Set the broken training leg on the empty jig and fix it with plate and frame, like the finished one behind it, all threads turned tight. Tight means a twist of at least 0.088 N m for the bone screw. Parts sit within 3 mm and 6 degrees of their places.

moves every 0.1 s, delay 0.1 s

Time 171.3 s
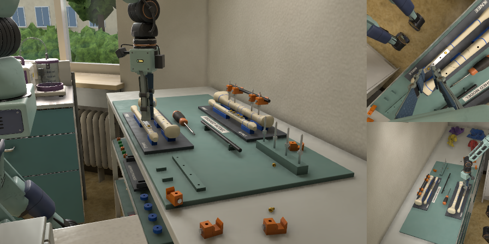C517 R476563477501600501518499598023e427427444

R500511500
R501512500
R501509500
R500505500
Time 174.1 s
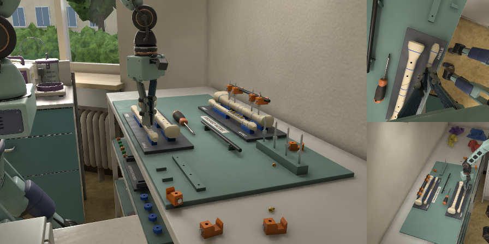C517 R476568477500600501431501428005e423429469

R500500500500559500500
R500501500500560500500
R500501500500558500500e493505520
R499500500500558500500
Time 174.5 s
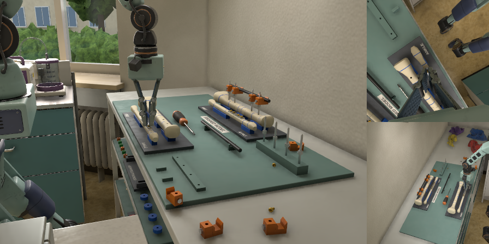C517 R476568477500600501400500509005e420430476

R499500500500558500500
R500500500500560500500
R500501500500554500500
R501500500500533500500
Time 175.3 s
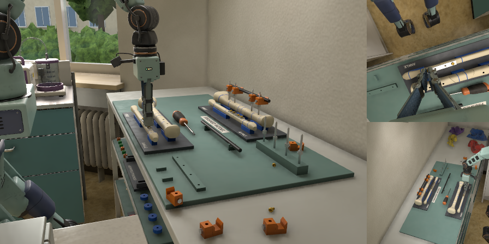C517 R476568478501600501472499596005e416434488

hold
R500500500500500500500
hold
hold
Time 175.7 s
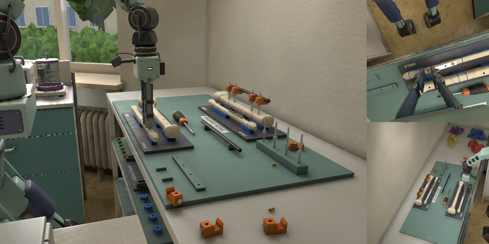C517 R476568478501600500472500596020e416434488

hold
R500495500500500500504
R500491500
R500490500
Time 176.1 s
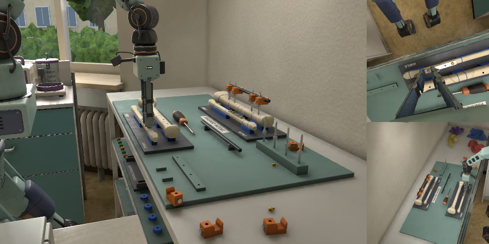C517 R476567477501600501472500596023e416434488

R500492500
R500495500
hold
hold
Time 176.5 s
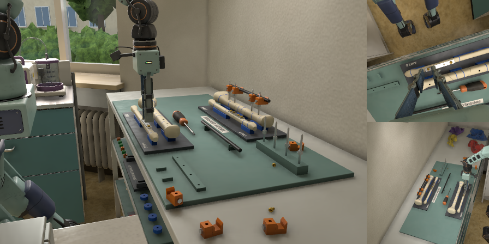C517 R476564477501600501472500596024e413432487

hold
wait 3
R500501500500493500492
R500502500500485500500
R500503500500475500500
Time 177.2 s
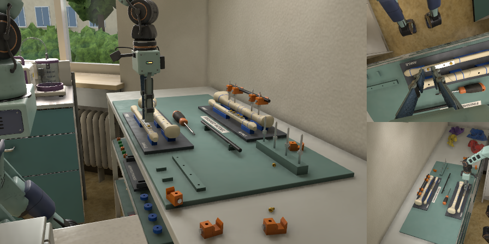C517 R476564478501600501465500594017e414432486

R500504500500467500500
R500504500500461500500
R500504500500456500500
R500504500500456500500
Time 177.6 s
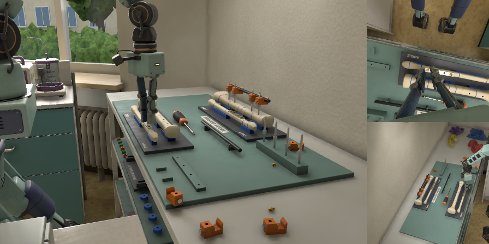C517 R476566478501600501423500564016e416431482

R500504500500459500500
R500503500500465500500
R500503500500471500500
R500502500500480500500
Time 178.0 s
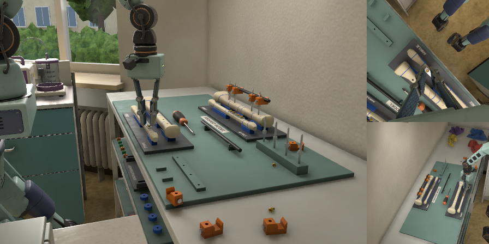C517 R476568478501600501401501511016e419430477

R500502500500487500500
hold
R500500500500499500492
hold
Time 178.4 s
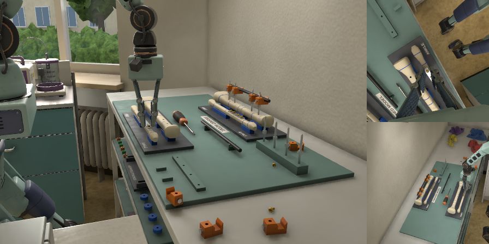C517 R476568478501600501400501494016e420430476

hold
hold
R500500500500503500500
R500500500500519500500
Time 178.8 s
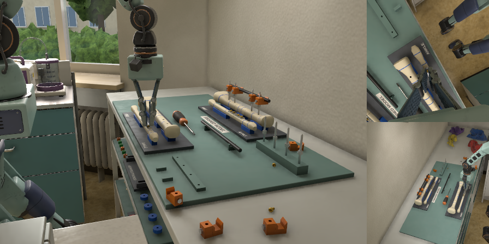C517 R476568478501600501400501495006e420430476

R500500500500535500500
R500501500500543500500
R500501500500544500500
R500500500500545500500
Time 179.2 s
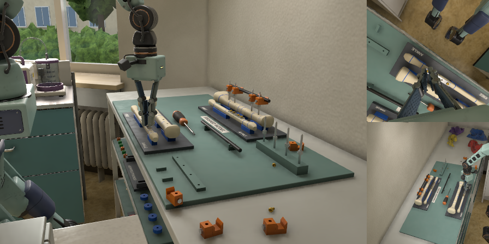C517 R476568478501600501411500545006e419431479

R500500500500544500500
R500501500500544500500
R500501500500541500510
R500500500500526500500
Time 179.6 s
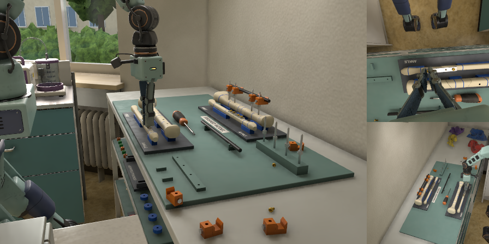C517 R476568478501600501458500591006e417433486

hold
hold
R500501500500496500500
R500501500500475500500
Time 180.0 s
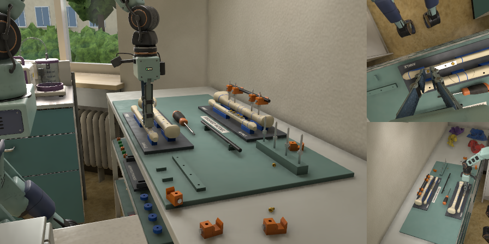C517 R476568478501600501471500596016e416434488

R500500500500453500500
R500499500500443500500
R500499500500440500500
R500500500500441500500
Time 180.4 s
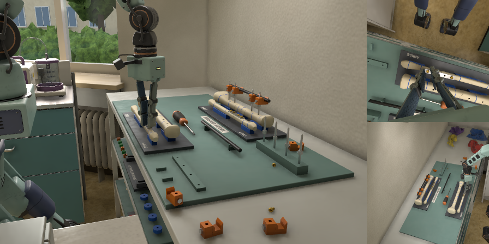C517 R476568478501600501417500555016e418432482

R500500500500441500500
R500500500500442500500
R500500500500441500500
R500500500500441500500
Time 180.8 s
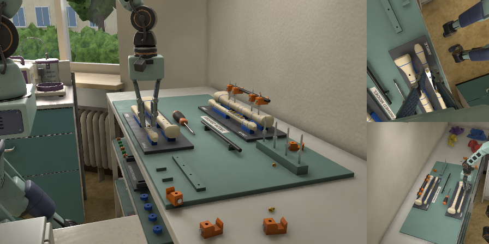C517 R476568478501600500405501470016e421430474

R500500500500441500500
R500499500500442500500
R500499500500441501500
R500500500500441501500
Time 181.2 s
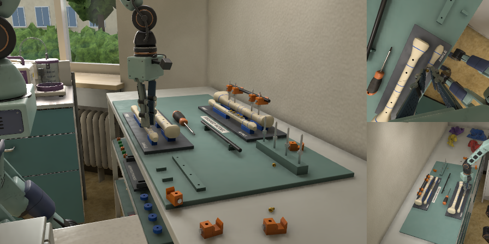C517 R476568478501600500464501407016e423428468

R500501500500441500500
R500500500500441500500
R500500500500441500500
R501500500500442500500
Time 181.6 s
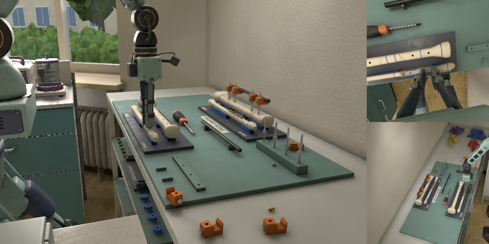C517 R476568478500600500550500413016e425428462

R500500500500441500500
R500500500500441500500
R500500500500442500500
R500500500500441500500
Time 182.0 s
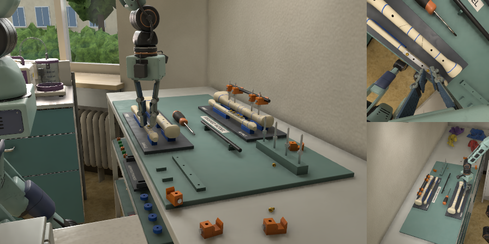C517 R476568478501600500599499484016e427428456

R500500500500441500500
R500500500500442500500
R500500500500440500500
R499500500500440500500e505502488
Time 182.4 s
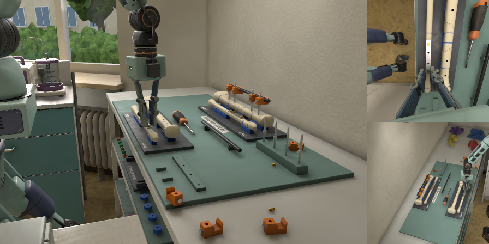C517 R476568478501600500574499567016e429429450

R500500500500445500492
R500500500500466500500
R500500499500488500500
hold
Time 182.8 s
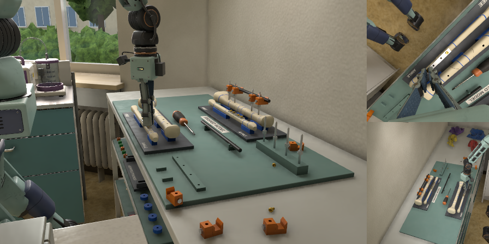C517 R476568478501600501519499598007e431429445

R500500500500505500500
R500501500500526500500
R500501500500547500500
R500500500500557500500
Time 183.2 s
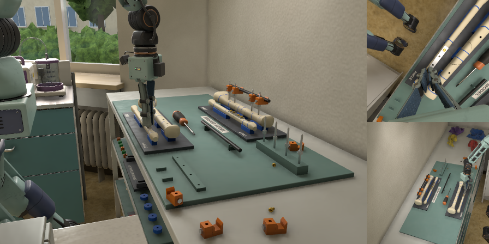C517 R476568477501600500543499590007e431429446

R500500500500560500500
R500501500500559500500
R500501500500558500500
R500501500500560500500
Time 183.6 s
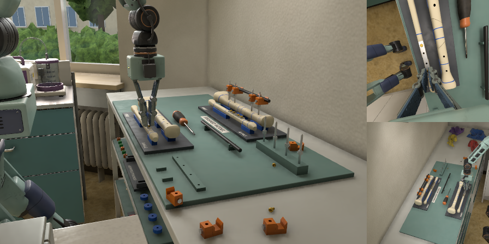C517 R476568478501600500597499523007e428428452

R500501500500559500500
R500501500500558501500
R500501499500559501500
R500501499500559500500
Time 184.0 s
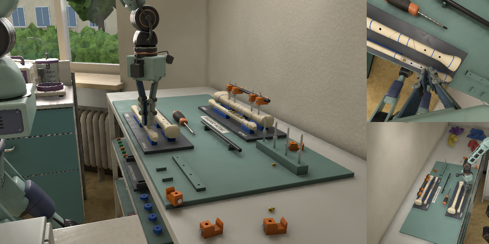C517 R476568478500600500579500438006e427428458

R500501500500559500500
R500501500500559500500
R500501500500559500500
R500501500500558500500
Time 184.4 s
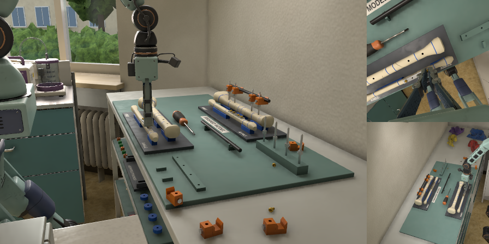C517 R476568478500600501501501400007e425428464

R500501500500558500500
R500501500500559500500
R500501499500559501500
R500502499500558501500
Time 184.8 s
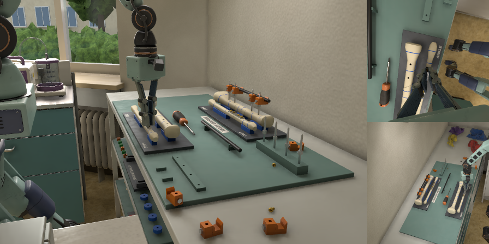C517 R476568478501600501423501436007e423429470

R500502500500560500500
R499502500499559500500
R499502499499559500500e494506522
R499502499500558500500
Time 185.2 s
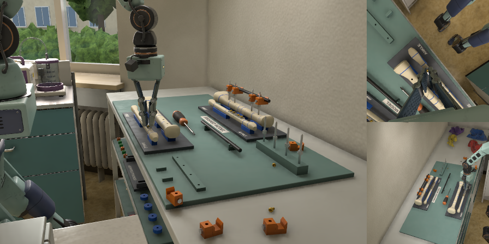C517 R476568478501600501402501521007e420430476

R499502500500558500500
R500502500500559501500
R500502500500555501500
R500502500500535500500
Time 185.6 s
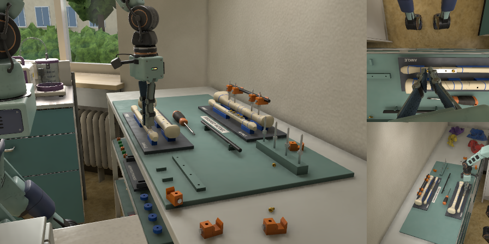C517 R476568478501600501453499588007e418433485

R500502500500512500500
hold
hold
hold
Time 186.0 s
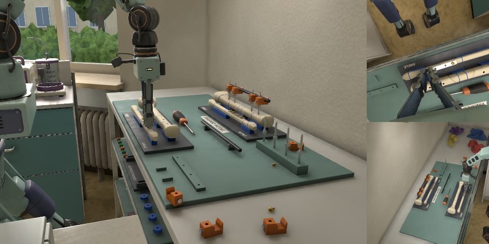C517 R476568478501600501473499596007e417434488

R500500500500500500500
hold
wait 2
R500501500500500500509
hold
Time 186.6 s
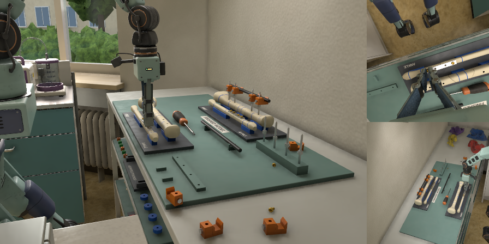C517 R476568478501600501473499596007e417434488

hold
hold
R500500500499490500500
R499500500499467500500
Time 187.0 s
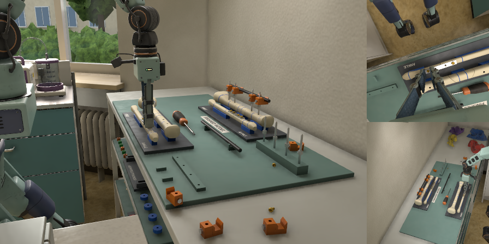C517 R476569478501600501473499596016e417434488

R499500500500448500500
R500499500500441500500
R500499500500440500500
R500500500500441500500
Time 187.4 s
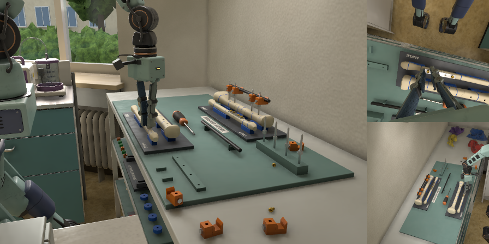C517 R476569478501600501420500559016e419432482

R500500500500441500500
R500500500500442500500
R500500500500441500500
R500500500500441500500
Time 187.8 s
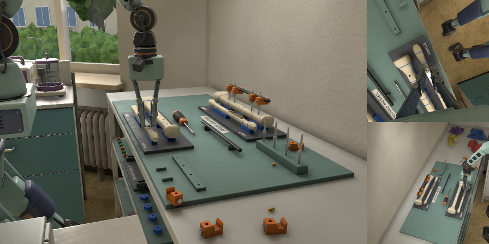C517 R476568478501600501403501474016e421429474

R500500500500441501500
R500500500500442500500
R500500500500442500500
R500500500500441500500
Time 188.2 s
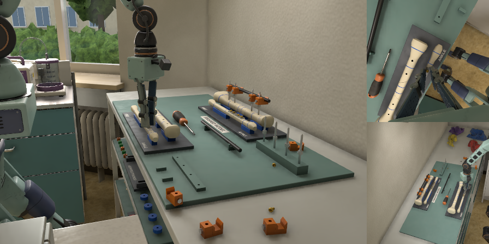C517 R476568478500600500459501409016e424428467

R501500500500442500500
R500500500500441500500
R500500500500442500500
R500500500500441500500
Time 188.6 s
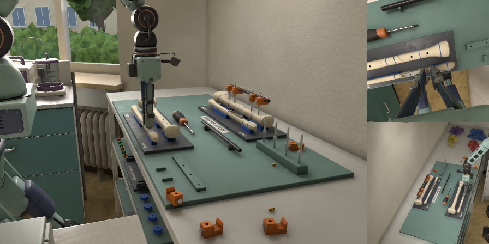C517 R476568478501600500545500411016e426428461

R500500500500442500500
R500500500500441500500
R500500500500442500500
R500500500500441500500
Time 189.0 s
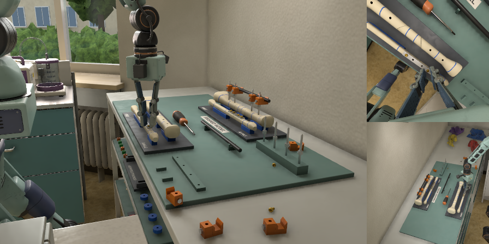C517 R476568478501600500598499480016e428428455

R500500500500441500500
R500500500500441500500
R500500500500441500500
R500501500500442500500
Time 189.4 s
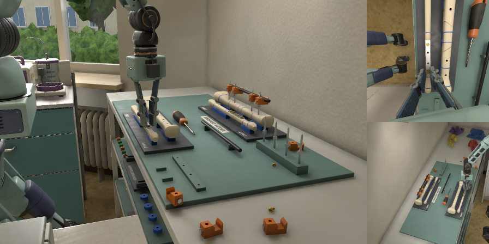C517 R476568478501600501577499564016e430429449

R500501500500450500492e504502490
R500501500500473500500
hold
hold
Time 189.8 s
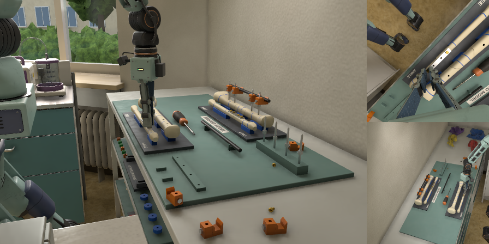C517 R476568478501600500520499598006e432430445

R500501500500510500500
R500501500500532500500
R500501500500551500500
R500502500500559500500
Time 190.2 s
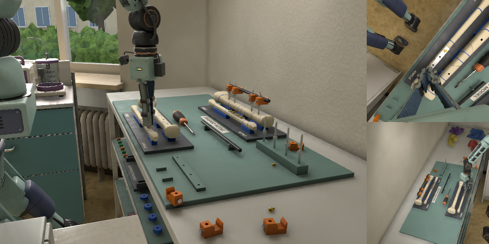C517 R476568478501600501539499592005e431429446

R500502500500561500500
R500502499500560500500
R500502499500561500500
R500502499500560500500
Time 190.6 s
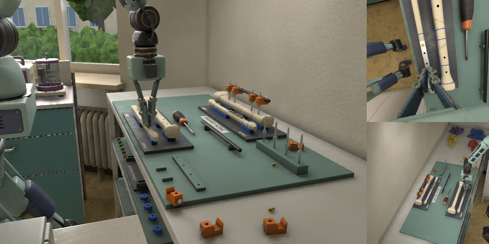C517 R476568478501600501596499528005e429428453

R500502500500560501500
R500502500500561501500
R500502499500561501500
R499502499500560500500
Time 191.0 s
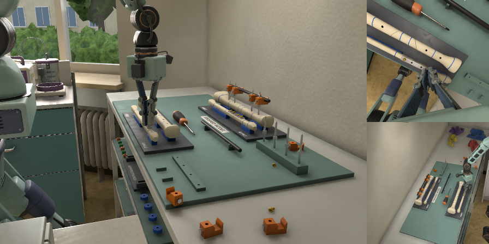C517 R476568478500600501582500443005e427428458

R499502499499561500500
R499502500499562501500
R500502500500562501500
R500502500500561500500
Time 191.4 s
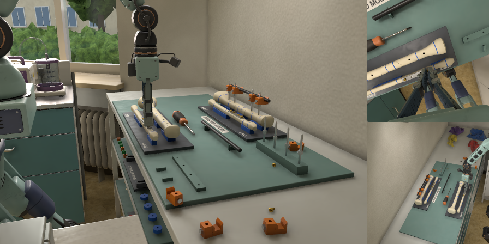C517 R476568478500600500508500400005e425428464

R500502500500560500500
R500502500500561500500
R501502499500560500500
R500503499499561500500
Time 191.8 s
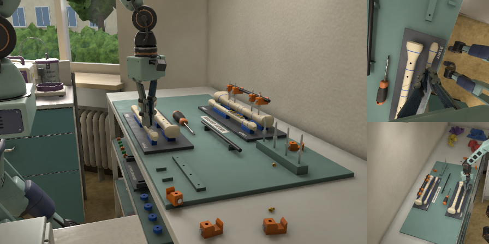C517 R476568478500600501427501432005e423429470

R500503499499560500500
R500503499500561500500
R499503499500561500500
R499503499500560500500
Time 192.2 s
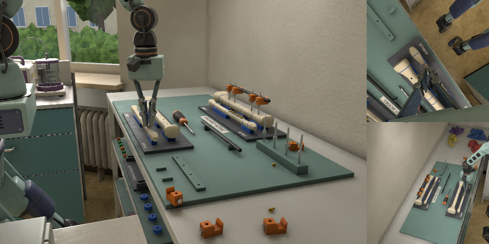C517 R476568478501600501401501515005e420430477

R499503500500561501500e494510526
R499503499500560501500
R499503500499552500500
R499503500499529500500
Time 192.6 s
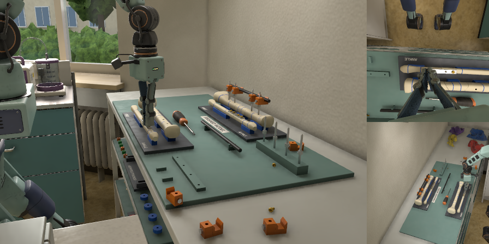C517 R476568478501600501449499586003e417433486

hold
hold
R500500500500500500500
hold
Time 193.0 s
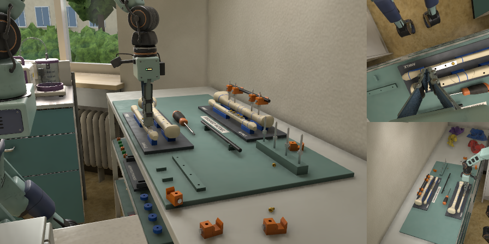C517 R476569478501600501472500596002e416435489

hold
hold
R500501500500500500514
hold
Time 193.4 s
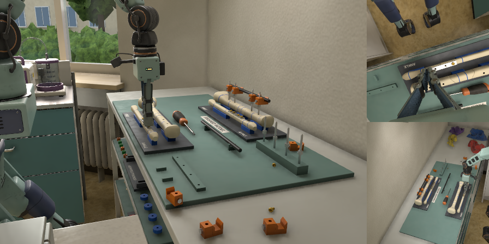C517 R476568478501600501472500596003e416435489

hold
R500501501
hold
hold
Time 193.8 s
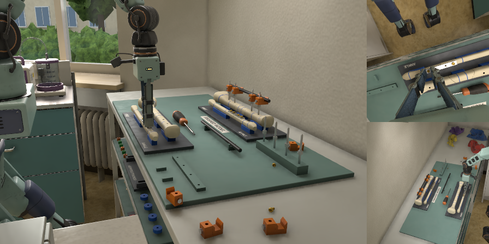C517 R476568478501600501472500596019e416434489

R500497500500501500504
R500493500
R500491500
R500492500
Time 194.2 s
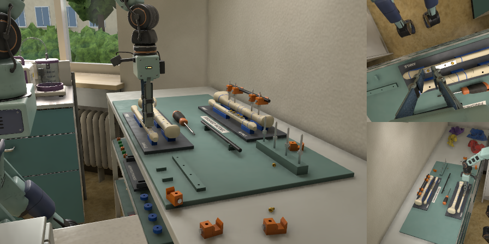C517 R476567478501600501473500596024e415434489

hold
R500499500
hold
hold
hold
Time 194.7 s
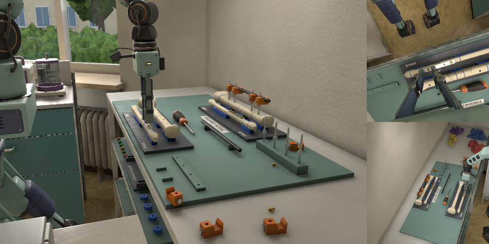C517 R476565478501600501473500596024e414433488

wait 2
R501501500500493500492
R501502500500485500500
R500503500500475500500
R499504500500467500500
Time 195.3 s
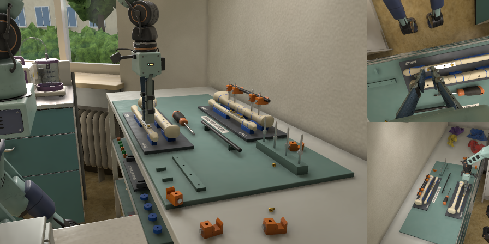C517 R476565478501600501458500591016e415433487

R500504500500460500500
R501504500500457500500
R500504500500456500500
R500504500500458500500
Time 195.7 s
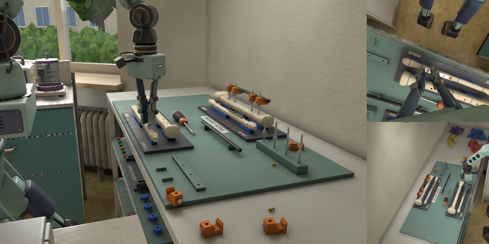C517 R476567478501600501413500550016e418431482

R500503500500465500500
R500502500500472500500
R500502500500481500500
R500502500500488500500
